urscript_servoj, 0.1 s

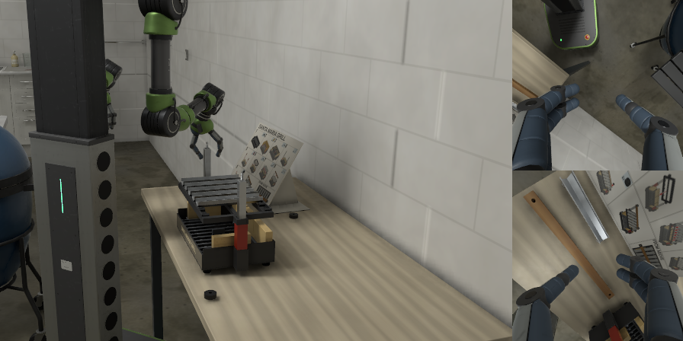R joints -1 -10 113 28 -105 77, 413 -192 188, 17 -19 -97, 30 -92 24, 54, tips 0 -36 145, 12 35 147, -12 35 147. L joints 5 -11 125 -35 -103 -116, 379 294 255, -4 -9 -100, 17 98 -10, 52, tips 0 35 145, 12 -34 146, -12 -34 147. Torso joints 830. Base. Camera -1492 -1304 728, 87 42 -26, 44 -90 2
servoj([-0.0152, -0.1725, 1.9804, 0.4854, -1.8324, 1.3447]) # right
rq_move(146) # right
set_thumb([0.000, -0.036, 0.145]) # right
set_index([0.012, 0.035, 0.147]) # right
set_middle([-0.012, 0.035, 0.147]) # right
servoj([0.0803, -0.1839, 2.1820, -0.6032, -1.7998, -2.0325]) # left
rq_move(150) # left
set_thumb([0.000, 0.035, 0.145]) # left
set_index([0.012, -0.034, 0.146]) # left
set_middle([-0.012, -0.034, 0.147]) # left
set_torso([0.830])
set_base([0.000, 0.000, 0.0000])

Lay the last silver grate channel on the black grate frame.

servoj([0.0222, -0.0031, 1.6590, 0.5035, -1.8718, 1.1280]) # right
set_thumb([0.000, 0.035, 0.146]) # left
set_middle([-0.012, -0.034, 0.146]) # left
set_base([0.000, 0.000, 0.0001])
